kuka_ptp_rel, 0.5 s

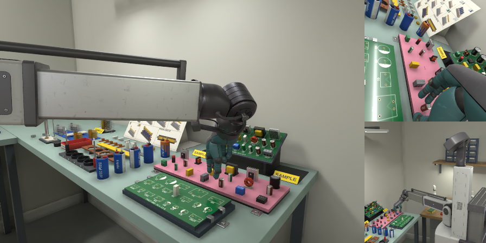R joints 22 86 243 36 -80 -82, 766 -171 63, -1 0 -100, 57 82 -1, 24, tips 15 28 122, 24 67 123, 6 67 123, -9 32 78, -18 32 70. Torso joints 691. Base. Camera 309 -566 312, 64 75 -18, 76 -65 0

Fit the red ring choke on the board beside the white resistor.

PTP_REL {A1 -2.05, A2 0.08, A3 24.2, A4 -12.07, A5 20.85, A6 37.64}
